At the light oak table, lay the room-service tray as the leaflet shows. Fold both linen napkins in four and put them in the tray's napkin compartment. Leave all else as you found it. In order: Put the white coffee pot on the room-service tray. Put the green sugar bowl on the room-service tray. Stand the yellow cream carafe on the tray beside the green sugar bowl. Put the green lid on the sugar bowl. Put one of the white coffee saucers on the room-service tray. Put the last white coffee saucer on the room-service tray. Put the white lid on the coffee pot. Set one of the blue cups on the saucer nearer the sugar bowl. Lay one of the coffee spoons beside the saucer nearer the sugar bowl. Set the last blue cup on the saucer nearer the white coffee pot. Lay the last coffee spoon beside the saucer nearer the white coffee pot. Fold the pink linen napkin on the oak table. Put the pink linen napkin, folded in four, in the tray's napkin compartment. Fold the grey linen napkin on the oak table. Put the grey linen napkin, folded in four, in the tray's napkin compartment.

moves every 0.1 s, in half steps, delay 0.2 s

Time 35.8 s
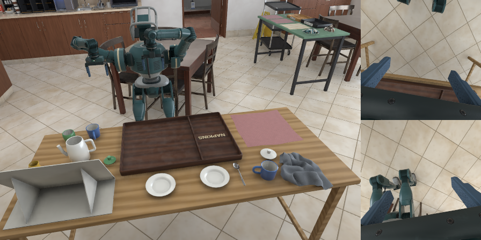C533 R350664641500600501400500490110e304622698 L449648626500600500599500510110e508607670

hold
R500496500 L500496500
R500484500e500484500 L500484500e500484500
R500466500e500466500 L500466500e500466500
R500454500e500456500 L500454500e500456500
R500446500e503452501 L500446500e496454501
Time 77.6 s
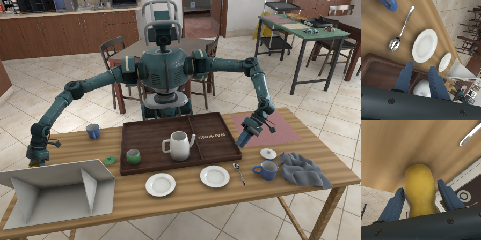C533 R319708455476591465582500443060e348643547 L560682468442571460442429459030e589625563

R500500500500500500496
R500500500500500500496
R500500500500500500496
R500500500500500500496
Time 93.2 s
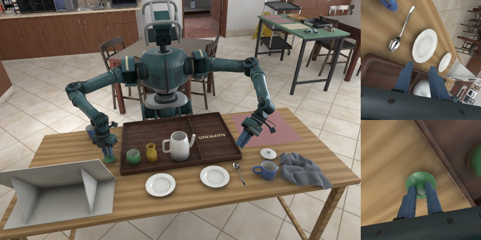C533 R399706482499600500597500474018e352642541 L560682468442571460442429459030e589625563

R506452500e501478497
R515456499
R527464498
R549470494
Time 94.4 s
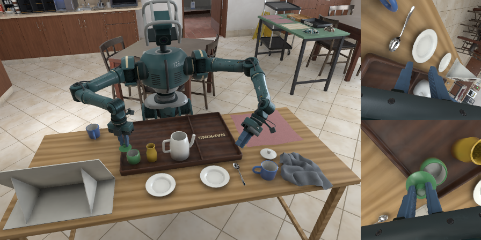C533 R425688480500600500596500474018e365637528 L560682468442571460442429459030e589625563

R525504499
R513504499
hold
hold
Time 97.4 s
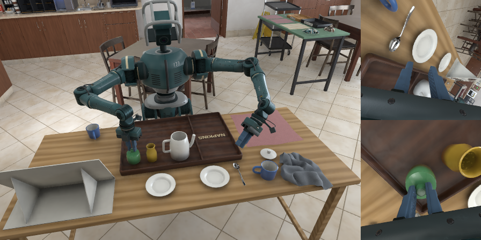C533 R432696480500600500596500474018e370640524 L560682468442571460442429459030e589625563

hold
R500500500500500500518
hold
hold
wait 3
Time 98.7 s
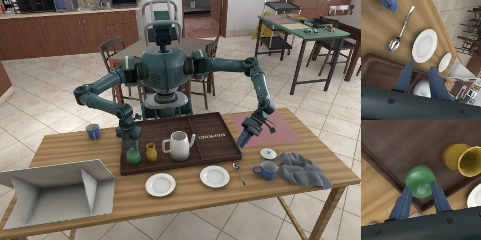C533 R431694480500600500596500474036e370640524 L560682468442571460442429459030e589625563

R496458501500498500500
R491468505500496500504
R479476517500492500500
R462482529501486502507
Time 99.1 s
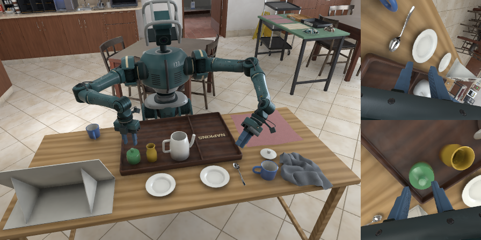C533 R431685480500600500597500474043e370636524 L560682468442571460442429459030e589625563

R446484544501478502500
R435486555500472500507
R425488563500466500500
R420490567498464501508
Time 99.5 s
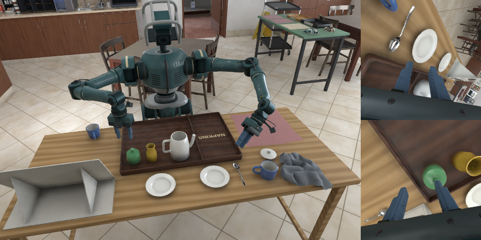C533 R422681487500600500599500487055e363635530 L560682468442571460442429459030e589625563

R419492569499462503500
R419494569501464502505
R426496564501466502500
R430498559501468502506
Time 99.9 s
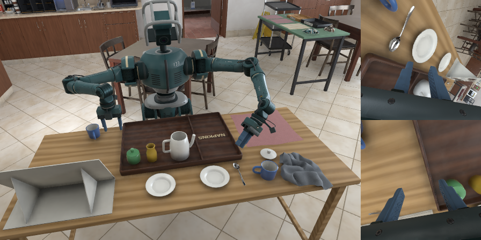C533 R405678502500600499599500514070e348635546 L560682468442571460442429459030e589625563

R437502554503470501500
R440506551502472499504
R443508547500472500500
R443510547501472502505
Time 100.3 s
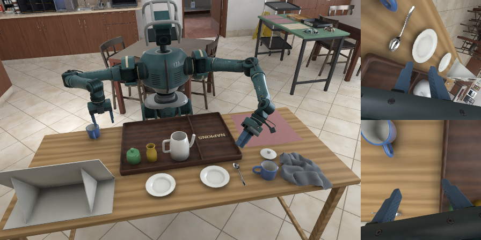C533 R390678515500600500593500537080e339635566 L560682468442571460442429459030e589625563

R444514545501472502500
R444518545500472500504e494506581
R444520545500472500500e500506579
R448522543501472502504e503506576
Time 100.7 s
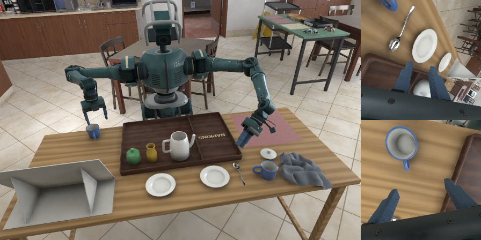C533 R378681525500600500583500556089e336635584 L560682468442571460442429459030e589625563

R453522539501474502500
R458522535500476500500
R466518528500482500500
R477514519501488502500
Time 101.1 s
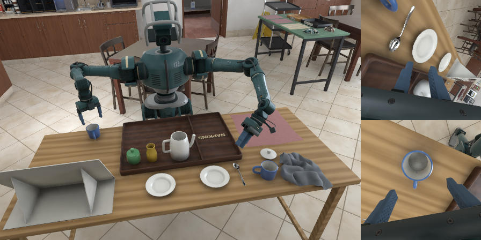C533 R367686534500600500570500571094e336637601 L560682468442571460442429459030e589625563

R488508509501494502500
R496502501
hold
hold
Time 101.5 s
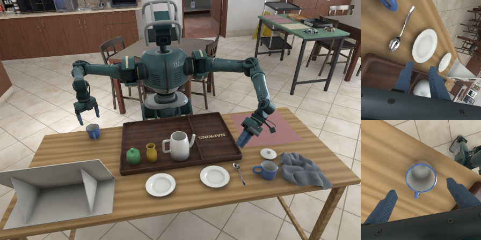C533 R363688537500600500564500577094e338636608 L560682468442571460442429459030e589625563

L486512492
L474524482500500500497
L463538476
R500500500 L458544473500500500497
L458550473
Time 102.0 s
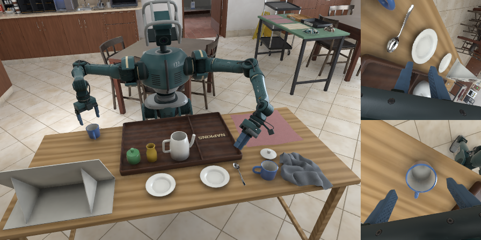C533 R362688537500600500564500576094e338636608 L557685466442571460442429459029e587626561

L463550476
L470550482
L478548487
L486544490
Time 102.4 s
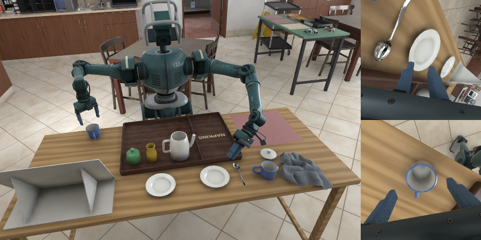C533 R362688537500600500564500576094e338636608 L548695461442571460442429459026e582632554

L491538493
L496528495
L497520499
hold
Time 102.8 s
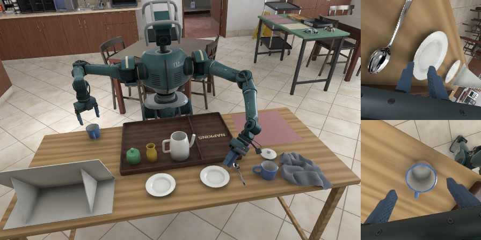C533 R362688537500600500564500576094e338636608 L545705458442571460442429459026e578638550

L500502500
hold
L500500500
hold
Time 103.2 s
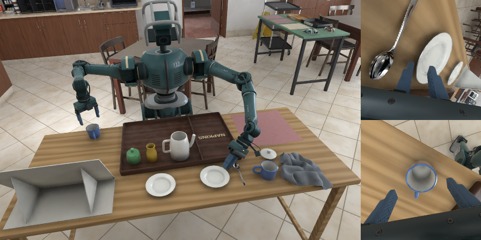C533 R362688537500600500564500576094e338636608 L544707458442571460442429459026e578640550

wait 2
L500502500
L500504500
L500506500
L500506500
L500504500
L500504500
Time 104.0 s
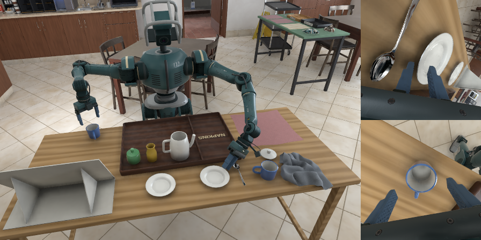C533 R362688537500600500564500576094e338636608 L544708458442571460442429459026e578640550

L500506500
L500506500
L502504499
L502504499
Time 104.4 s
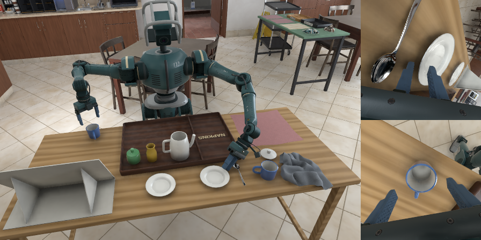C533 R362688537500600500564500576094e338636608 L544709458442571460442429459026e577641549

L500504500
L498506501
L500500500
hold
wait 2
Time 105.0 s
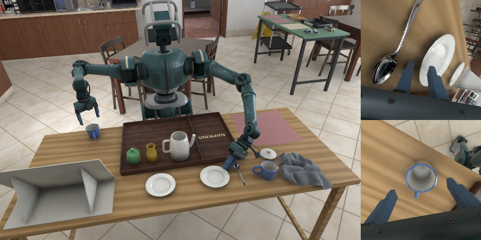C533 R362688537500600500564500576094e338636608 L544710458442571460442429459026e577641549

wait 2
L496500500
L494500496
L492500495
L492500495
L492500495
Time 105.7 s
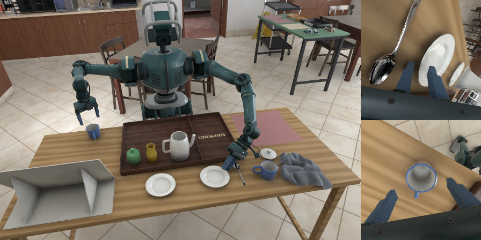C533 R362688537500600500564500576094e338636608 L544710458442571460442429459026e577641549

L493500494
L494500496
L494500496
L495500498
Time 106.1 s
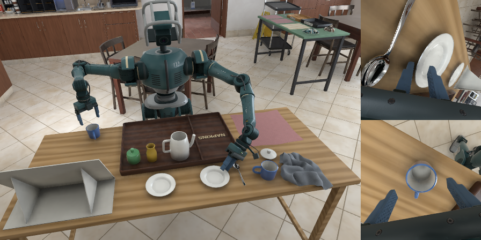C533 R362688537500600500564500576094e338636608 L542710457442571460442429459026e575642548

L497500497
hold
hold
hold
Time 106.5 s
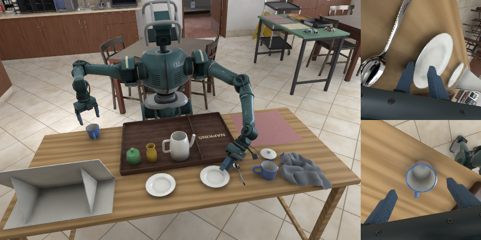C533 R362688537500600500564500576094e338636608 L541709456442571460442429459026e575642547

L498500501500500500492
hold
L500500500
L502500499499500498492
hold
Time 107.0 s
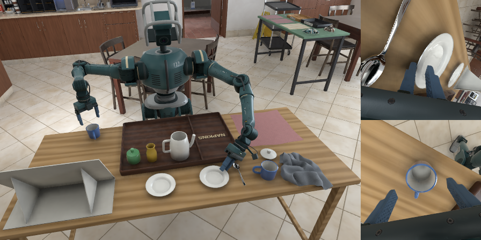C533 R362688537500600500564500576094e338636608 L541710456442571460442429459018e575642547

L500500500500500500496
hold
L500502500
hold
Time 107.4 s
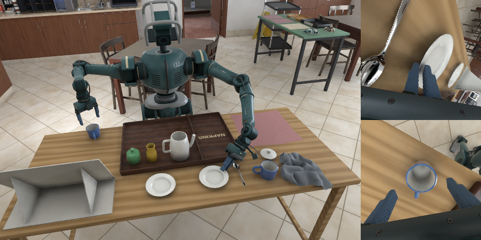C533 R362688537500600500564500576094e338636608 L541709456442571459442429460009e575642547

L500502500500500500497
L500502500500500500497
L500504500501500497497
L500504500501500497497
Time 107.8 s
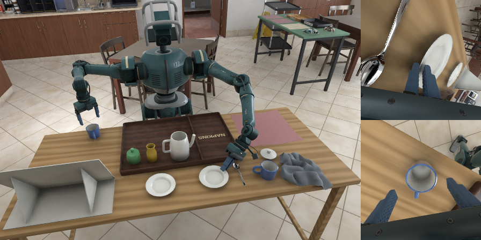C533 R362688537500600500564500576094e338636608 L541709456441570459443428460008e575642548

L500504500501500497497
L500502500501500497497
L497498499502500499500
L495490498502500499497
L492484497500500500497
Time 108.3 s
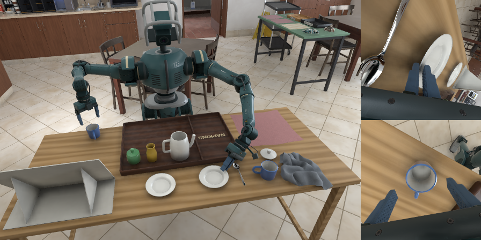C533 R362688537500600500564500576094e338636608 L541709456442570459443428460008e575642548

L492480495498500501497
L492476495499500503497
L494472496499500503500
L497470499499500503500
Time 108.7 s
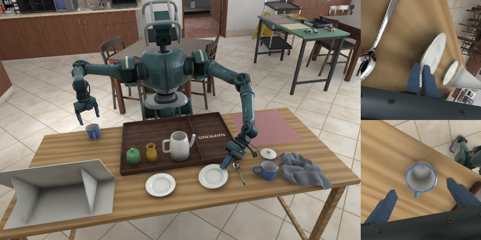C533 R362688537500600500564500576094e338636608 L540705455440568458444427461005e576640548

L500466500498500505500
L499460498495500508492
L499458498495500508500
L500458500494500507500
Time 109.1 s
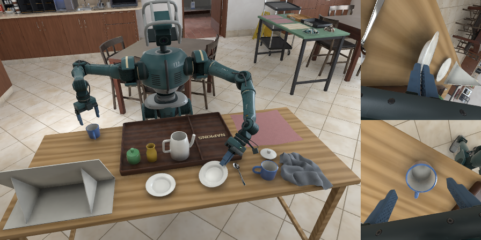C533 R362688537500600500564500576094e338636608 L539698455438566457447424462003e577638549

L500464500494500507500
L503474501496500506500
L501482502
hold
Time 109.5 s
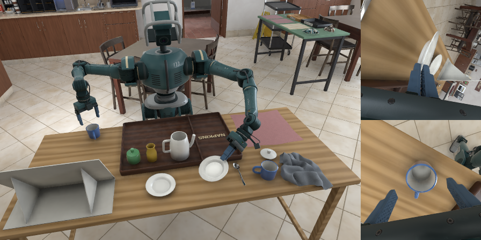C533 R362688537500600500564500576094e338636608 L539690455435561454450421465003e580636551

hold
hold
L512488510499502503500
L526474524497504503500
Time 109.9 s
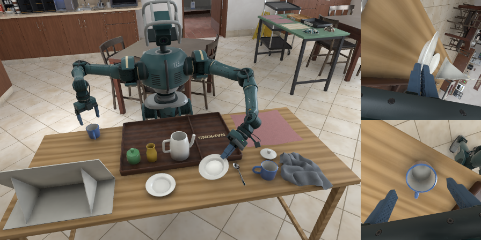C533 R362688537500600500564500576094e338636608 L539689455435560454451420465003e580635552

L539460536497506503500
L544454548498508505500
L543452552498510505500
L537458559497510503500e534478551
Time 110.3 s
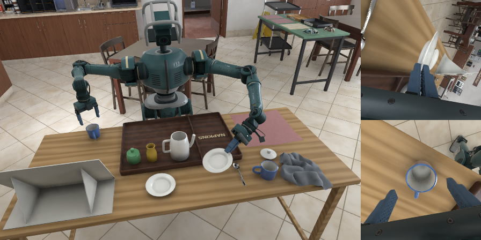C533 R363688537500600500564500576094e338636608 L545683461432558455451419468003e585633557

L525466561499510503500
L513478563499510503500
L500490566499510503500
L491496572500512504500
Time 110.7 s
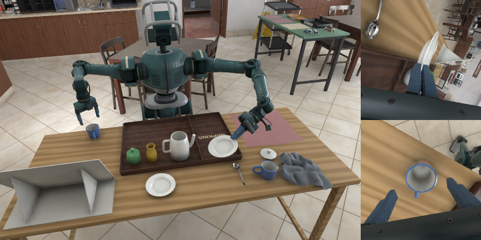C533 R362688537500600500564500576094e338636608 L552674474428556460451417473003e592629568

L486498580499512503500
L481498584499512503500
L476498588499512503500
L471500588501514502500
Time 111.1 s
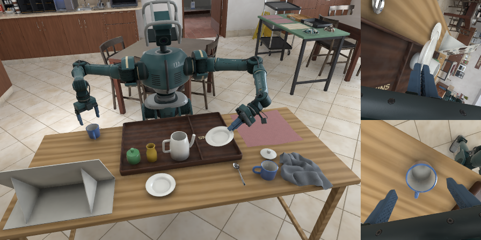C533 R362688537500600500564500576094e338636608 L550674490424555465450416478003e598629580

L468498585501514502500
L468498580501512502500
L467498572501510502500
L466498562500510500500
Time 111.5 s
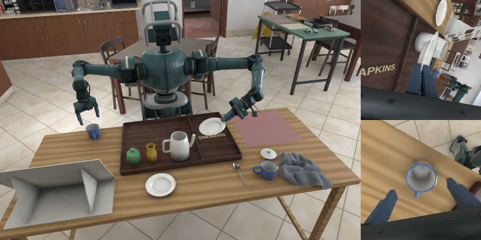C533 R362688537500600500564500576094e338636608 L544674509421554473449416482003e602631595

L462500551500508500500
L459502543500506500500
L448504539501506502500
L439504536501508502500e498492501
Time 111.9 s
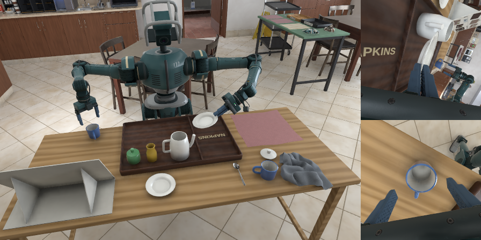C533 R362688537500600500564500576094e338636608 L536674521419555478447416486003e604634604

L429506533500508500500
L424506531500506500500
L417510529500506500500
L414510526
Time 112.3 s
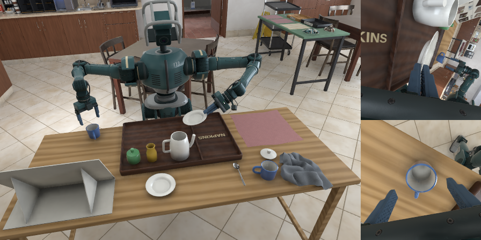C533 R362688537500600500564500576094e338636608 L522675529418555482446416488003e604633604

L413512524500504500500
L412514523500506500500
L413514518e474468416
L414514516500502500500
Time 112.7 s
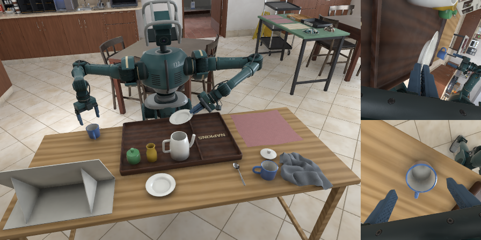C533 R362688537500600500564500576094e338636608 L503678534418555485446417490003e602631595

L420514513500502500500
L425514511
L433514508500502500500
L439516508
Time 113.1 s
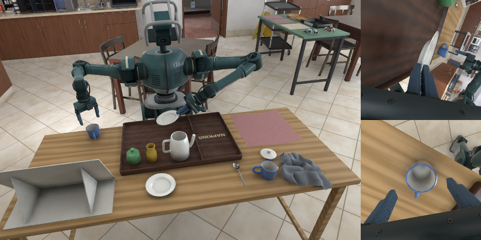C533 R362688537500600500565500576094e338636608 L485681538418555486445417491003e595622575

L443518507
L445520506
L446522503
L448522503
